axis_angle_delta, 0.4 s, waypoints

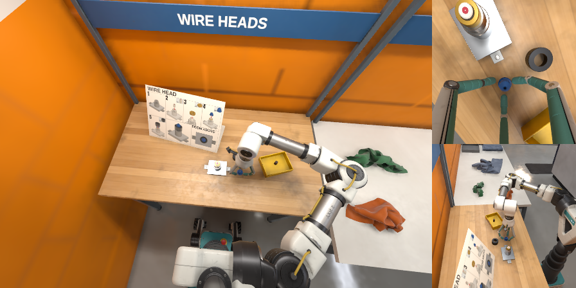R 436 -99 23, -1 0 -100, 55 -84 -1, 38, tips 0 -26 199, 22 13 199, -22 13 199. Base. Head 5 62. Camera 126 -1 904, 46 4 -88, 9 -100 0

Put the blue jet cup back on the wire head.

position: 0.0 0.0 -0.6; rotation: 0.15 -0.99 -0.06 0.1; gripper: 2.5; thumb: 0.0 0.6 0.0; index: -0.7 -0.3 0.0; middle: 0.7 -0.4 0.0
base: 0.0 0.0 0.0
